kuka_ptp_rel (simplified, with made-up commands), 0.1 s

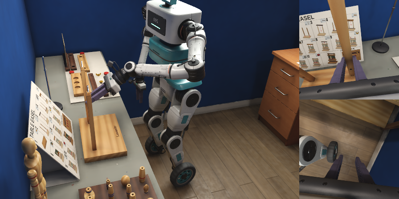R joints -30 41 -36 83 -164 36 -142, 69 -340 486, 0 0 -100, 0 -100 0, 42. L joints 72 57 -88 107 -152 44 -116, 635 224 968, 81 -18 -55, -22 -98 0, 23. Torso joints 393. Base. Camera 954 1382 1728, -42 -73 -54, -88 48 3

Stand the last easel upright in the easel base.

L: PTP_REL {A1 -0.10, A2 -0.38, A3 -0.26, A4 -0.60, A5 0.31, A6 -0.01, A7 -0.25}
L: GRIP(0.1)
